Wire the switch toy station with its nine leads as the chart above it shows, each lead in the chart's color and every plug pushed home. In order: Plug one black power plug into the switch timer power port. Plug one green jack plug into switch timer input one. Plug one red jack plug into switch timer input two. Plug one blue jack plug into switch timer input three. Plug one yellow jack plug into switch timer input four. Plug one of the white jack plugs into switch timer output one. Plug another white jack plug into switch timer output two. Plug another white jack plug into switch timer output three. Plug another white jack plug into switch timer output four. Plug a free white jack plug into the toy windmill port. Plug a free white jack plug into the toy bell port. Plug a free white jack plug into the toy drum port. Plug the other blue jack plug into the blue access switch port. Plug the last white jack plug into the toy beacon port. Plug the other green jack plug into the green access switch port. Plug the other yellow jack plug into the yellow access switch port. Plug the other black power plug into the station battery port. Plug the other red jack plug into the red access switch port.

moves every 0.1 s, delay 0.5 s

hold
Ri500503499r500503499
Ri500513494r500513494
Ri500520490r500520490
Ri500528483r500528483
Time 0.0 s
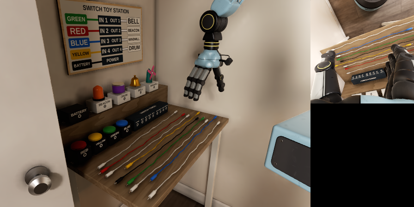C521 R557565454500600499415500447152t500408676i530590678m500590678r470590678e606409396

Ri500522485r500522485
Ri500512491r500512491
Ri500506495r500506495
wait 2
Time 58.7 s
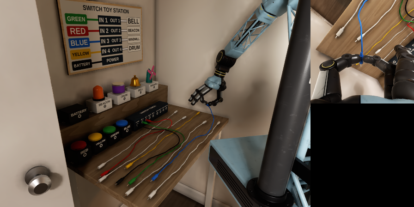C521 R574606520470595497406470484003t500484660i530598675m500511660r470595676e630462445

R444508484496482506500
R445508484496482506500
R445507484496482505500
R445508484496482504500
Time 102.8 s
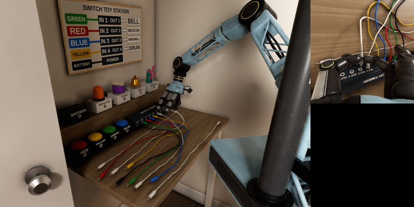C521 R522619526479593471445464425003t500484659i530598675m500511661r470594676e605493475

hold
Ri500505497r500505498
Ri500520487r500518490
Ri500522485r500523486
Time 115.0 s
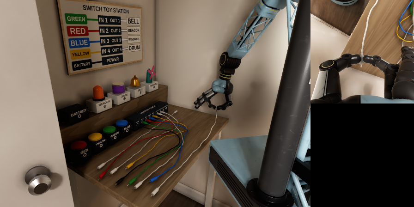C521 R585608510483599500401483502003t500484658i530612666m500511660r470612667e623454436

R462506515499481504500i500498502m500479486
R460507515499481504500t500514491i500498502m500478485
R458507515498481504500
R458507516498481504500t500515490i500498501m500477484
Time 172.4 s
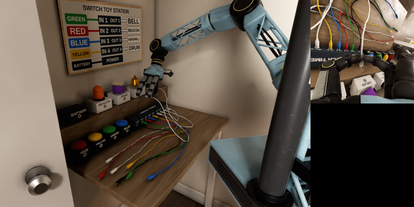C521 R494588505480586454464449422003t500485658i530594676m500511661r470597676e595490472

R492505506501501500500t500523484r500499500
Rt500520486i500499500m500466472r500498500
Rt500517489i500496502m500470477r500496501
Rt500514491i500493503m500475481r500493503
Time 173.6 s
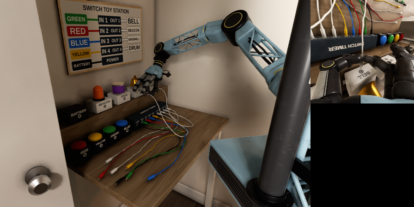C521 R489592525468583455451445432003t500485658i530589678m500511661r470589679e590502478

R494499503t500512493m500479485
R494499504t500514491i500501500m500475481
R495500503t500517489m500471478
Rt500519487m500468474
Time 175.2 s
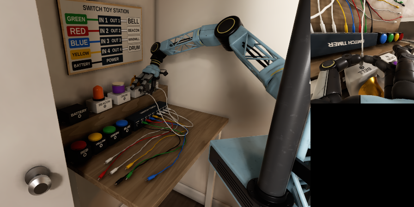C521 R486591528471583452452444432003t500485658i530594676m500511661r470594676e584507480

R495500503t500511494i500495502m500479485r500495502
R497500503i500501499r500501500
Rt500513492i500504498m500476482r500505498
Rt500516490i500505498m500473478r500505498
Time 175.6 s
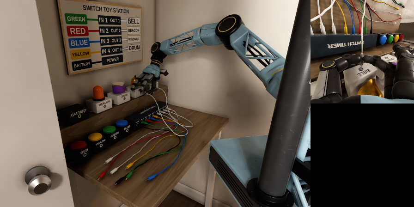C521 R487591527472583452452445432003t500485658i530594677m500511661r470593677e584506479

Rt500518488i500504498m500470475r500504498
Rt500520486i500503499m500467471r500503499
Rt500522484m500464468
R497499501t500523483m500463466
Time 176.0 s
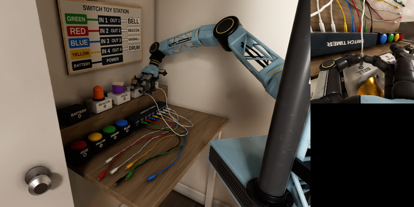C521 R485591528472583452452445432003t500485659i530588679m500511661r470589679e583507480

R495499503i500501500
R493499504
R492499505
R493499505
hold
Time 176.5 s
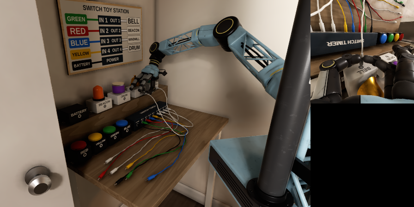C521 R485592528472583452452445432003t500485659i530594676m500511661r470594676e582508480

R497499501
R499499499
R500499499
hold
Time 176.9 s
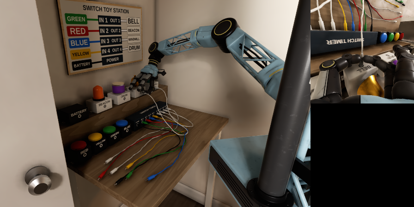C521 R484591529473583452451445432003t500485659i530595676m500511661r470594676e580509480

R500499499
hold
hold
R497499501
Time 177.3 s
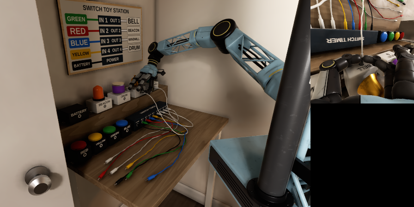C521 R483592530472583452452445432003t500485658i530595676m500511661r470594677e580510480

R495499502
hold
hold
R496499502t500524482m500464469
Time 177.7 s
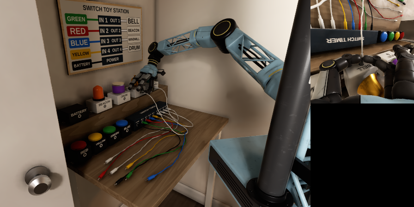C521 R483592530472583452452445432003t500485659i530595676m500511661r470594677e580509480

R497499501
hold
R497499501
hold
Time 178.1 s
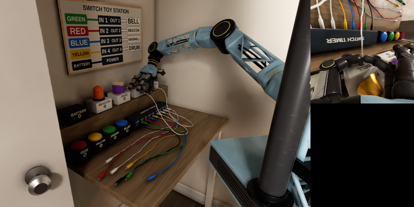C521 R483592530472583452451445432003t500485658i530595676m500511661r470594677e579510480

R497499501
Rt500519487m500471478
R498499500t500507496m500489494
R499499499t500499500m500499500
Rm500501500
Rt500499500
Rt500499500m500502500
Rt500497500m500504500
Rt500493499i500510495m500507499r500510495
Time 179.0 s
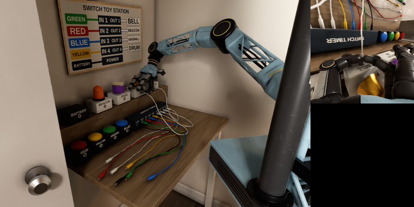C521 R483591530472583452452445432003t500485659i530595676m500511661r470594677e580510480

Rt500492499i500517491m500507499r500519490
Rt500495499i500520488r500523486
Rt500499500i500516489r500516489
Rt500502500i500513490r500511491
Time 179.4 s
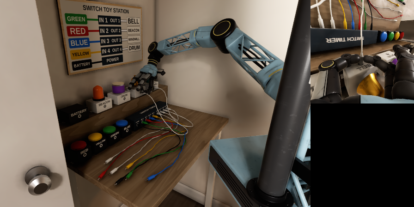C521 R483591530472583452452445432006t500483659i530595676m500512661r470594677e580509480

Rt500502500i500509492r500508494
R501499500t500500501i500506495m500501500
R502497501t500499500r500503497
R505494501501500500500
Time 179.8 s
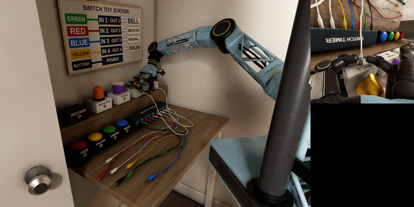C521 R483591529472583452452445432020t500476658i530615665m500520660r470616664e580510480

R510487500503498499500r500501499
R515481498504495498500
R519475491504490497500
R521476482504484497500
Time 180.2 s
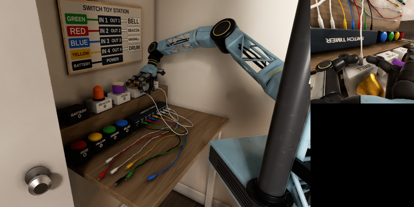C521 R483591529472583452452445432020t500477658i530624657m500520660r470623658e580509480

R515482474504481497500
R505491469504480498500
R494503466504480498500
R488510463505479498500
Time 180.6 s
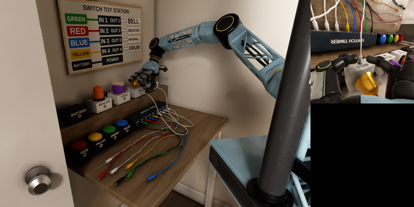C521 R488586529476586455454448428021t500477658i530625657m500521660r470625657e582505478

R484513461505480499500
R483514461505480499500
R483514461505481500500
R482514461505481500500
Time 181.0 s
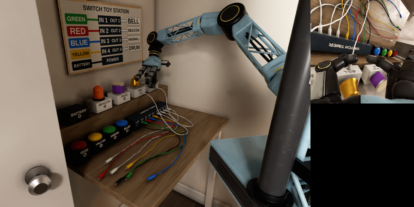C521 R492580517491589456476455414021t500477658i530625657m500521660r470625657e583494473

R483514461505481501500
R483515461505480501500
R484515461505480502500
R483514460505481502500
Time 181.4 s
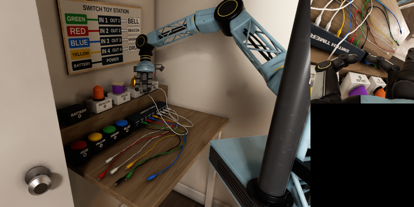C521 R486586501504592462501462408021t500477658i530624657m500521660r470625657e577490468

R484514461505481503500
R484514461504481503500
R484515461504481503500
R484515461504481503500
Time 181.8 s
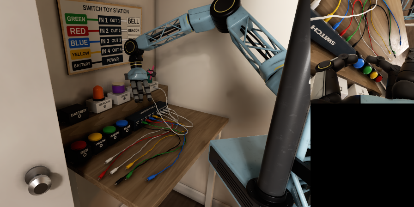C521 R479593485512595471528469409021t500477658i530624657m500521660r470625657e571487464

R484515460504480504500e487499493
R484514460504480504500e487500493
R484515458503481504500
R483516457503481505500
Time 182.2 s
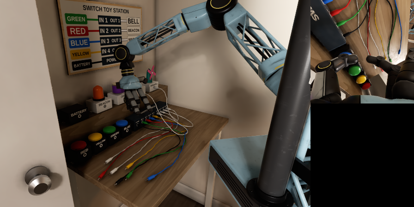C521 R472599470515597481553476419021t500477658i530624657m500521660r470625657e565484460

R482517456502481505500
R482517455502481505500
R481518454502482505500
R482517454502482505500
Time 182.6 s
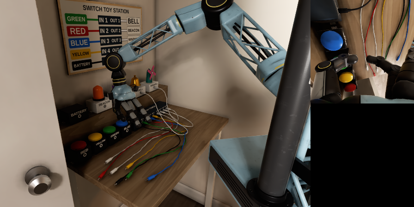C521 R465605453514599491575483436021t500477658i530624657m500521660r470625657e559484457

R483516456501483505500
R484516459500485504500
R488512469500489503500
R492508480500493503500
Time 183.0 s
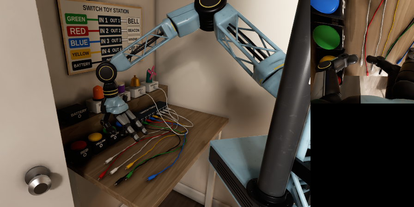C521 R458611438510599496589490455021t500477658i530624657m500521660r470625657e553485454

R497503491
R499501497500499501500
hold
hold
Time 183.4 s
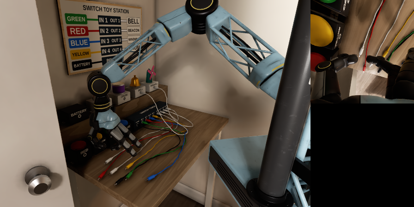C521 R451619419504600500597496478021t500477658i530624657m500521660r470625657e542489449

hold
hold
R502501502500501500500t500501500
R504504504500502499500
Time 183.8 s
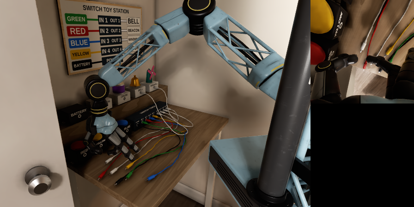C521 R450620417503600500598497481021t500477658i530624657m500521660r470625657e541489449

R507509509500504499500
R508513512499505499500
R510516513499506499500
R509517511500505499500
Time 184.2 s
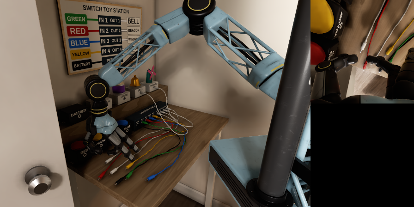C521 R450620417503600500598497480021t500477658i530624657m500521660r470625657e541489449

R506516507500504499500
R503513503
R501509501
R500505500
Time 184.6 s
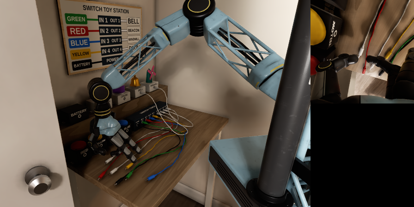C521 R453625421504600499596496474020t500477658i530624657m500521660r470625657e542491451

R500502500
hold
R500500500
hold
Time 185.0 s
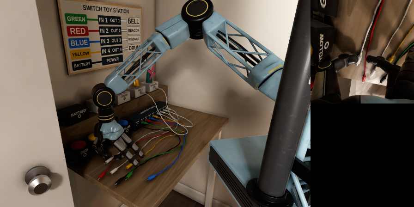C521 R455630423505600498595495471020t500477658i530624657m500521660r470625657e541493452

hold
R499500499
R499499498
R499499498
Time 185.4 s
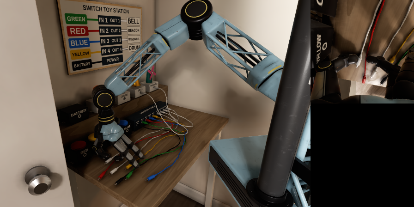C521 R455631423505600498595495471020t500477658i530624657m500521660r470625657e540493452

hold
hold
hold
hold
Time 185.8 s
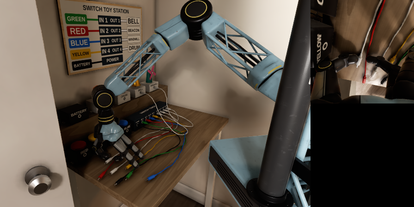C521 R454631423505600498595495471020t500477658i530624657m500521660r470625657e540494452

Rt500502500m500497500
Rt500505500m500495500
R500501500m500495500
Rt500504500m500495500
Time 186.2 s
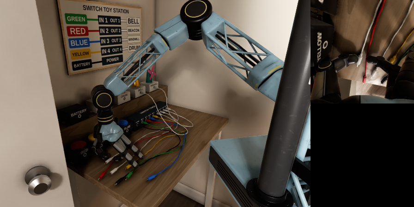C521 R454631422505600499595495471020t500477658i530624657m500521660r470625657e540493452

Rt500503500m500495500
Rt500503500m500495500
Rt500504500m500495500
Rt500502499m500496498
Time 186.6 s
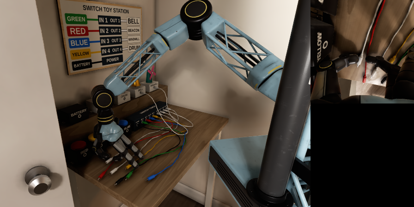C521 R454631422505600499595495471013t500481658i530624657m500517660r470625657e540494452

Rt500503498i500498502m500494497r500497503
R501500500i500497503r500496504
Rt500503498m500494497r500495504
Rt500504498m500493497
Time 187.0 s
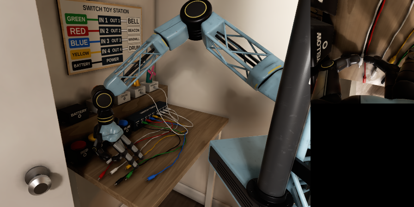C521 R454631422505600499595495471005t500484658i530624657m500512661r470625657e540494452

Ri500498501m500492496r500498502
Ri500498501r500497502
Rt500505497i500498501m500491495r500496503
Rt500506497i500496503m500490495r500499501
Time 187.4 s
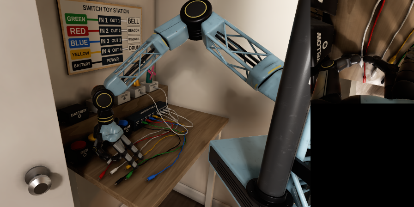C521 R454631422505600499595495471004t500484658i530623659m500511660r470622659e540494452

R500499500
R499498500t500507496i500496504m500488493
R500493500
R500487500500502500500t500508495i500497502m500487492
R501478501500508499500t500509495i500502498m500486492r500499500e507490498
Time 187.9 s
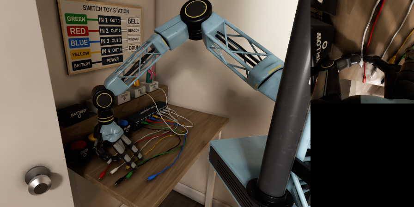C521 R455631422505600498595494471004t500484658i530619661m500511660r470616665e540494452

R501471502499515498500i500503498m500485491r500499501
R502466507499518497500i500498501
R505465515498519497500t500510494i500497502m500484490r500496503
R507466521498520497500m500483490r500499501
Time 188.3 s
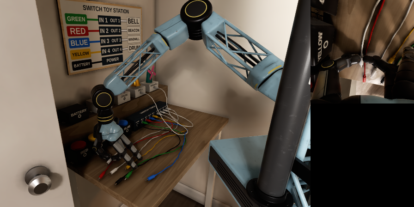C521 R454629422505600498595495471004t500484658i530616665m500511661r470619662e541492452

R508466525498520497500t500511494i500497502m500482489
R508466526497519497500r500499500
R509467527497519497500t500512493i500497502m500481488r500499500
R510471529497519497500
